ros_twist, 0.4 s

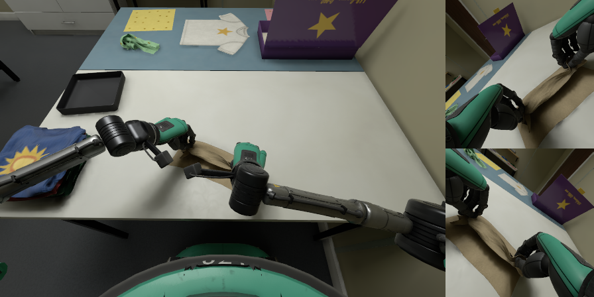R 359 -44 829, 13 2 -99, 97 -20 13, 0, tips 16 50 121, 21 61 125, 4 58 124, -13 56 122, -28 58 109. L 429 111 825, 8 -12 -99, -81 58 -13, 0, tips 17 -54 118, 21 -61 124, 5 -40 121, -13 -49 122, -27 -51 110. Base. Head 0 51. Camera 121 0 1298, 54 0 -84, 0 -100 0

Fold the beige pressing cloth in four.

right_twist: {linear: {x: 0.009, y: -0.005, z: -0.021}, angular: {x: 0.03, y: 0.18, z: -0.03}}
right_gripper: {position: 0.000}
right_thumb: {thumb_x: 0.000, thumb_y: 0.000, thumb_z: 0.000}
right_index: {index_x: 0.000, index_y: 0.000, index_z: 0.000}
right_middle: {middle_x: 0.000, middle_y: 0.000, middle_z: 0.000}
right_ring: {ring_x: 0.000, ring_y: 0.000, ring_z: 0.000}
right_little: {little_x: 0.000, little_y: 0.000, little_z: 0.000}
left_twist: {linear: {x: 0.002, y: -0.002, z: -0.020}, angular: {x: 0.11, y: 0.15, z: 0.04}}
left_gripper: {position: 0.000}
left_thumb: {thumb_x: 0.000, thumb_y: 0.000, thumb_z: 0.000}
left_index: {index_x: 0.000, index_y: 0.000, index_z: 0.000}
left_middle: {middle_x: 0.000, middle_y: 0.000, middle_z: 0.000}
left_ring: {ring_x: 0.000, ring_y: 0.000, ring_z: 0.000}
left_little: {little_x: 0.000, little_y: 0.000, little_z: 0.000}
cmd_vel: {linear: {x: 0.000, y: 0.000}, angular: {z: 0.000}}
head: {pan: 0.00, tilt: 0.00}
